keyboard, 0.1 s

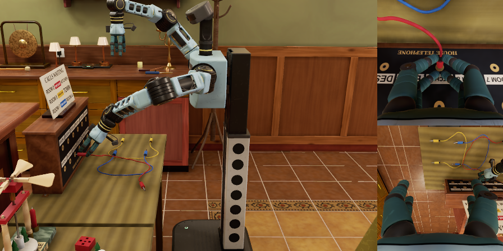R -337 271 1908, 0 100 0, 2 0 -100, 112, tips 19 -66 131, 19 66 131, -19 66 131, -19 -66 131. L -444 653 1576, -63 78 0, 0 0 -100, 4, tips 19 10 130, 19 -10 131, -19 -9 130, -19 9 130. Base. Camera 749, 0 32 95, 100 -1 0

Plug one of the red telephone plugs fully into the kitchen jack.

L> a3 x4 thumb 0 -4 -1 index 0 5 -2 middle 0 5 -3 ring 0 -5 -3
